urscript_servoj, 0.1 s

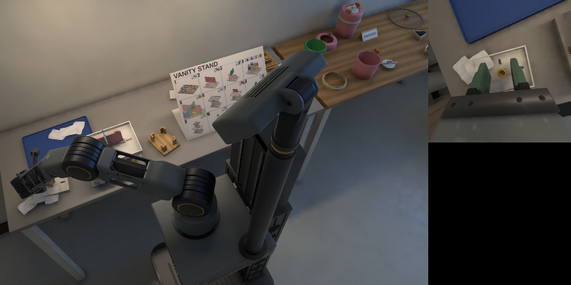R joints 33 63 73 -58 44 -69, 501 -424 69, -13 -62 -77, -98 19 1, 40. Torso joints 535. Base. Camera 222 446 1219, -26 -53 -81, -90 43 1
servoj([0.5833, 1.1016, 1.2659, -1.0137, 0.7699, -1.2070])
rq_move(146)
set_torso([0.535])
set_base([0.000, 0.000, 0.0000])

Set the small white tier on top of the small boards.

servoj([0.5835, 1.1096, 1.2617, -1.0170, 0.7675, -1.2025])
set_base([0.000, 0.000, -0.0004])
